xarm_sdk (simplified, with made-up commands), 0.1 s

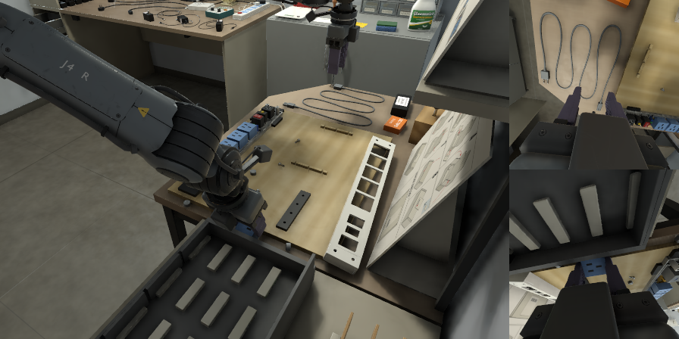R 347 -271 43, 1 39 -92, -100 4 0, 39. L 302 298 143, 0 0 -100, 0 -100 0, 47. Base. Camera 594 -638 531, -41 66 -63, 86 51 -3
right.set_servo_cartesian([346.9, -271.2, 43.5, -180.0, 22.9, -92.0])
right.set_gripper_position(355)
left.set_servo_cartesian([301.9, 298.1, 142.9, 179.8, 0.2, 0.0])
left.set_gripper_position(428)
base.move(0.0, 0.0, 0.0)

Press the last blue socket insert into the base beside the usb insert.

right.set_servo_cartesian([346.9, -271.2, 60.5, -180.0, 22.9, -92.0])
right.set_gripper_position(0)
left.set_servo_cartesian([301.9, 297.9, 142.9, 179.8, 0.2, 0.0])
base.move(-0.2, 0.1, 0.0)
